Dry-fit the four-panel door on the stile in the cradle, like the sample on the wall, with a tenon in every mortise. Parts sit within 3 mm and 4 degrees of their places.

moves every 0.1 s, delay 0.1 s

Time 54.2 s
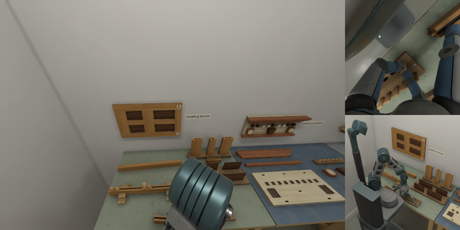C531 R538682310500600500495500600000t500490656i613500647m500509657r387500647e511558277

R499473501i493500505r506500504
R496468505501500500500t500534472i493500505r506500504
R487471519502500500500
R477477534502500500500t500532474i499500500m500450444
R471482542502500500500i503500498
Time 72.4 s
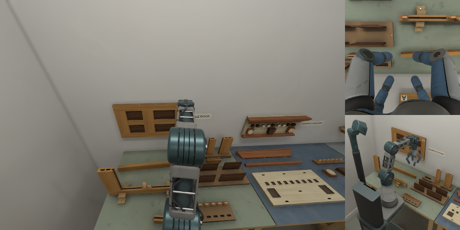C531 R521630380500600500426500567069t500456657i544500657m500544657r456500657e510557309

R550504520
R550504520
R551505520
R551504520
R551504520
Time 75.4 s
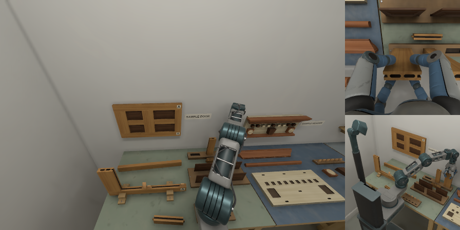C531 R603650411500600500426500567045t500468657i535500657m500532657r468500657e566585350

Rt500505500i496500500m500495500r505500500e497537505
Rt500505500i496500500m500495500r505500500e497537505
Rt500505500i496500500m500495500r505500500e497537505
Rt500499500i496500500m500498500r500500501e497537505
Rt500499500i496500500m500501500r499500500e497537505
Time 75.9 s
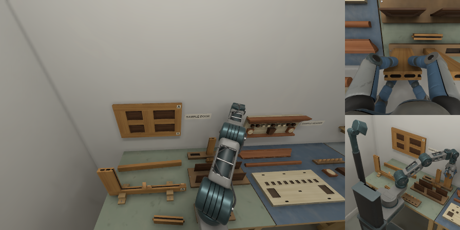C531 R603650411500600500426500567035t500473658i529500657m500527658r473500658e566585350

Ri496500501e497538505
Rt500510497i489500496m500487495r514500495e497538505
Rt500525487i467500480m500464479r537500479e497538505
Rt500536476i452500460m500449459r552500459e497538505
Rt500538473i449500455m500448454r553500453e497537505
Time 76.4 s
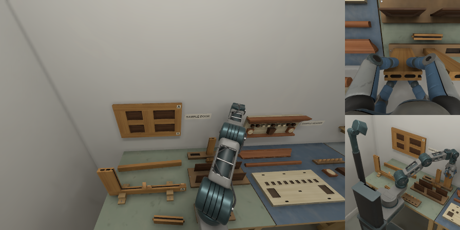C531 R603650411500600500426500567028t500477656i524500656m500524656r476500657e566585349

Rt500536474e497537505
Rt500536475i451500457e497537505
Re497538506
R500495500
R500487500
R500479500
R500474499
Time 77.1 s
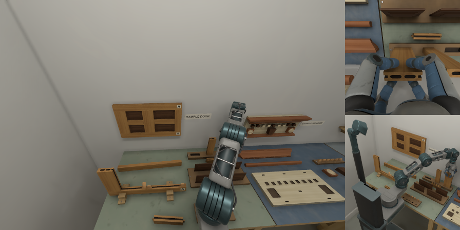C531 R603645411500600500426500567028t500477656i524500656m500523656r476500657e566584349

R499467499
R498458497
R491459488
R479470474
R465482467e462459466
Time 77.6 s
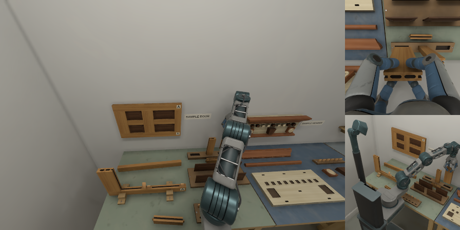C531 R599627406500600500426500567028t500477656i524500656m500523656r476500657e563576344

R458490465e460460462
R456495469
R453496473
R449496477
R450497478
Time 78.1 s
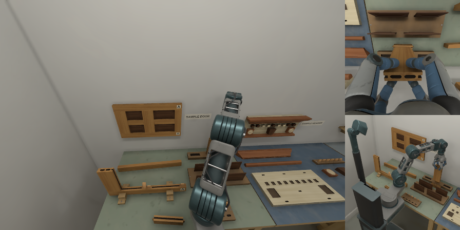C531 R572624389501600501426500567028t500477656i524500656m500523656r476500657e542560326

R451497478
R450497478
R449497478
R450497478
R450496478
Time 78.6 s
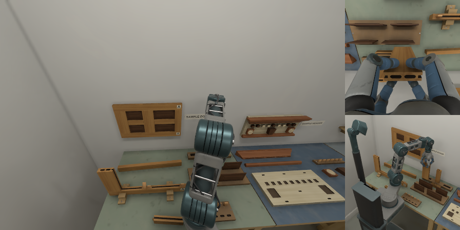C531 R548623379501600501426500567028t500477656i524500656m500523656r476500657e525555310

R450496478
R450497478
R451497478
R451497478
R451497478e482500477
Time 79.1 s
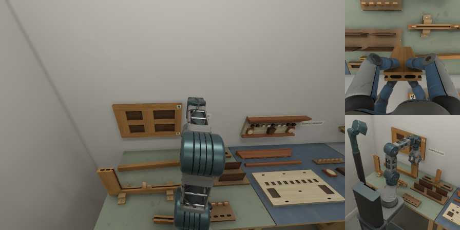C531 R521622367501600501426500567028t500477656i524500656m500523656r476500657e514554295

R450497478e483500479
R450497478e486500480
R451497478
R451497478
R450497478
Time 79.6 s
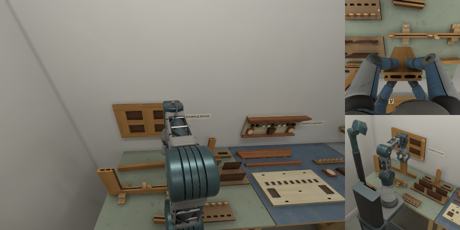C531 R494621355501600500426500567028t500477656i524500656m500523656r476500657e506554284

R450497478
R451497478
R451497479
R456503481
R465514484
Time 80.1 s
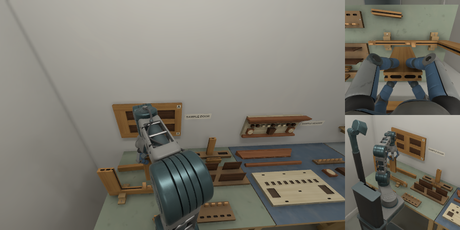C531 R467620344501600500426500567028t500477656i524500656m500523656r476500657e501554280

R478521490t500535476i451500458m501449454r552500452
R491523496
R499517500
Rm501449454
R501501500m501449454
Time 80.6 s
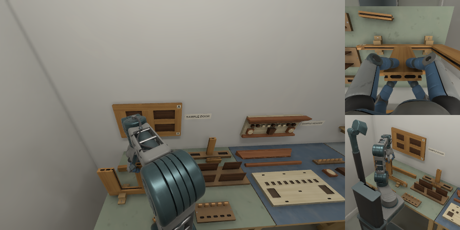C531 R461630341500600500426500567028t500477656i524500656m500523656r476500657e499554281

Rm501449454
Rm501449454
R501501501m501449454
R501504502m501449454
R501507503m501449454
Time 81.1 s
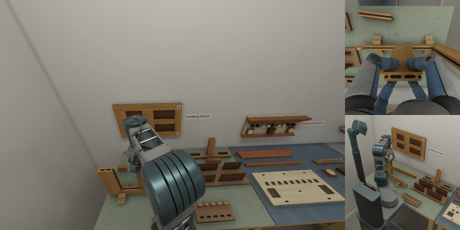C531 R461631342500600500426500567028t500477656i524500656m500523656r476500657e498554281

R501509502m502449454
R501509500m502449454
R501510498m502449454
R500510498m502449454
R500509499m502449454
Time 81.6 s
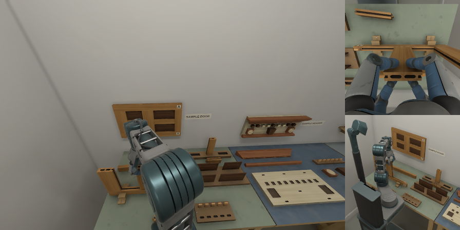C531 R462636342500600500426500567028t500477656i524500656m500523656r476500656e498554282

R500506499m502449454
R501503499m502449454
Rm502449454
Rm502449454
Rm502449454
R500502500t500519490i471500483m501469482r532500481
R500501500t500499500i499500500m500500499r500500499
R500500500t500498500i502500500m500502500r498500500
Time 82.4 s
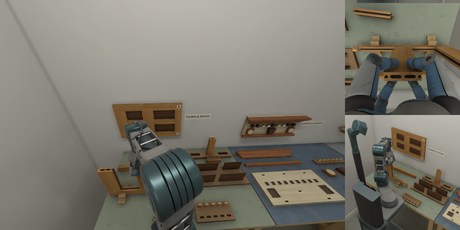C531 R462637342500600500426500567030t500476656i525500656m500524656r475500657e498554282

Rt500496500i504500500m500504500r496500500
Rt500490500i511500500m500510500r489500500
Rt500481501i519500500m500519500r481500500
R501495500t500483501i517500500m500518500e497500497
R500486500t500491501i509500501m500510501r491500501
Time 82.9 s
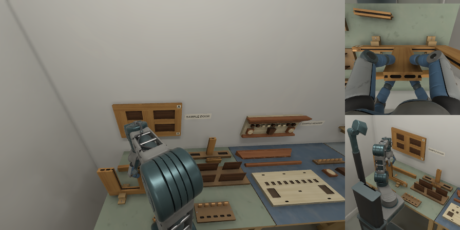C531 R462637342500600500426500567065t500458657i541500657m500541657r459500657e497554281

R500473500t500499500r498500500
R503461502m500499500
R514465509t500501500m500499500
R530483519
R543499527
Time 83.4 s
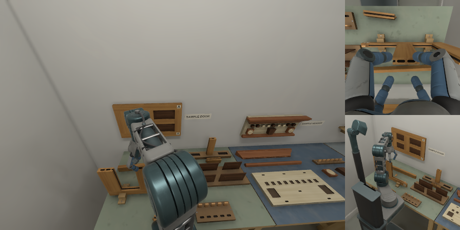C531 R468622346500600500426500567068t500457657i544500658m500544657r456500657e501554281

R548505529
R547506528
R546506529
R547507529
R547506529
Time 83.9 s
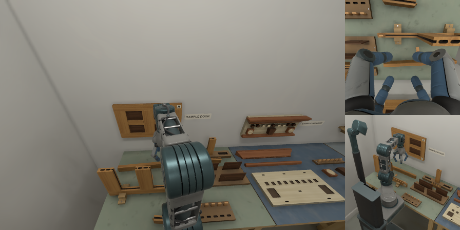C531 R493625361500600500425500567068t500457657i544500658m500544657r456500657e507554290

R546506528
R546506528
R547507528e512502527
R547506529e513503529
R546506529
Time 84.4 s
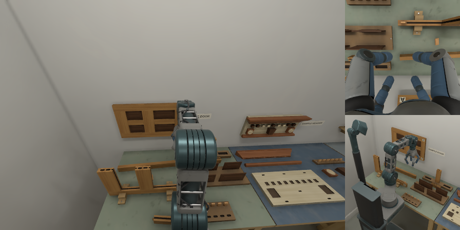C531 R519629376500600500425500567068t500457657i544500658m500544657r456500657e514555305

R547507529
R547507529
R546506528
R546506528
R547506528
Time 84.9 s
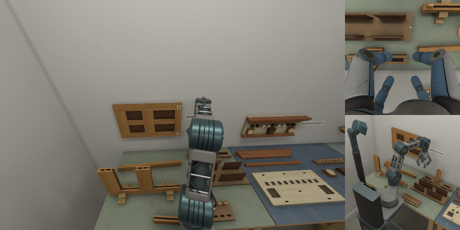C531 R544632391500600500425500567068t500457657i544500658m500544657r456500657e527559322

R547507529
R546507529
R545507528
R544506526
R535509521
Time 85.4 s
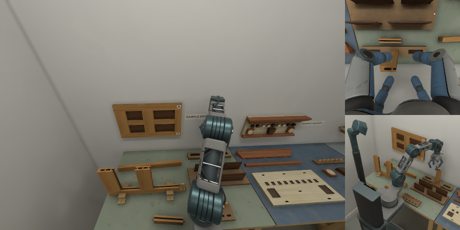C531 R569636406500600499426500567068t500457657i544500658m500544657r456500657e544568339

R521514513
R508512506
R501506502
hold
R500500500
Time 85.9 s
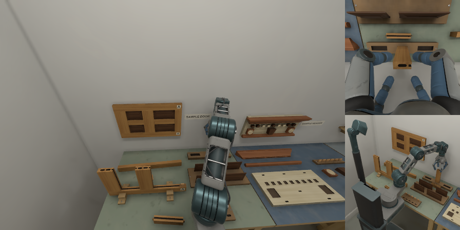C531 R574640410500600500426500567068t500457657i544500658m500544657r456500657e548571343

hold
R500504500t500505500i495500500m500495500r504500500
R500511499
R500517499i495500500r504500500
R500519499t500504500i495500500m500495500r504500500
R500517500t500504500i495500500m500496500r504500500
